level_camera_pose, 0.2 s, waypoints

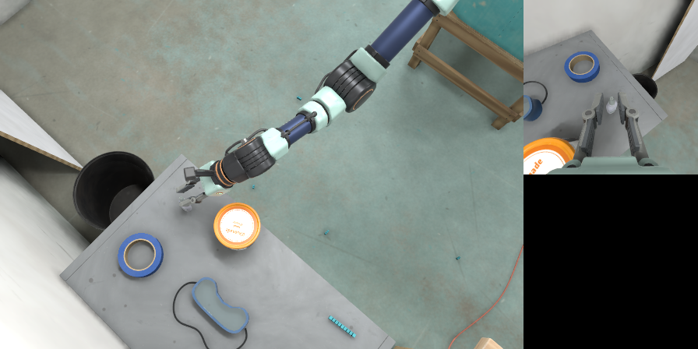R -189 1110 299, -74 64 -20, -28 -3 96, 24. Base. Camera 1230, 0 95 30, 100 0 0
R453778325426564480472497596024 B500500500

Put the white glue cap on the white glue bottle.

R459771327426564480472497596064
